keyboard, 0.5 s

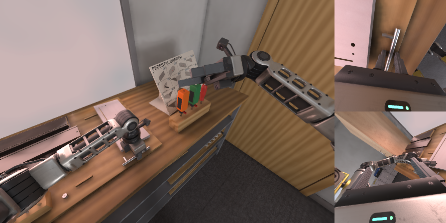R 54 160 312, -96 8 -25, -15 64 76, 110. L -132 513 299, 0 100 0, 66 0 -75, 24. Base. Camera 540, 0 66 75, 100 0 0

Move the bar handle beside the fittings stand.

L> f1 w1 x24
